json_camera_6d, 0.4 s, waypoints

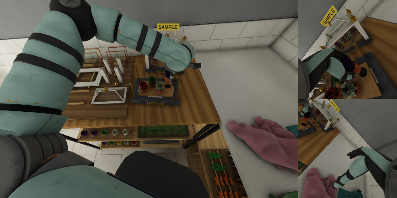R 411 -21 229, 6 55 83, 14 -83 54, 81, tips 13 -10 103, 18 89 104, 3 90 105. L 103 -119 529, 6 55 83, 18 81 -55, 31, tips 12 -16 104, 20 -60 105, 5 -60 106. Base. Head 20 47. Camera 491, -6 -55 -83
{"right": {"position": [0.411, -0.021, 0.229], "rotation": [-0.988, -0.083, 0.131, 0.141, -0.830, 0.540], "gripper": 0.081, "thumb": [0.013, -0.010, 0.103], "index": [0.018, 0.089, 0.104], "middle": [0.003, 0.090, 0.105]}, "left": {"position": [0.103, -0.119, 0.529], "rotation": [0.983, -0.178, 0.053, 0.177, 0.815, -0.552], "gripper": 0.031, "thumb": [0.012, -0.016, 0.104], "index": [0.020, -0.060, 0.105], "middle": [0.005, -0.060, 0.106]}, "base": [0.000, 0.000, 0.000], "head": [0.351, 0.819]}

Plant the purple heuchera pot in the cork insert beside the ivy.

{"right": {"position": [0.411, -0.021, 0.229], "rotation": [-0.988, -0.082, 0.131, 0.141, -0.830, 0.540], "gripper": 0.081, "thumb": [0.013, -0.010, 0.103], "index": [0.018, 0.089, 0.104], "middle": [0.003, 0.090, 0.105]}, "left": {"position": [0.107, -0.099, 0.555], "rotation": [0.984, -0.172, 0.041, 0.166, 0.817, -0.553], "gripper": 0.017, "thumb": [0.013, -0.033, 0.100], "index": [0.019, -0.052, 0.103], "middle": [0.005, -0.052, 0.103]}, "base": [0.000, 0.000, 0.000], "head": [0.348, 0.820]}
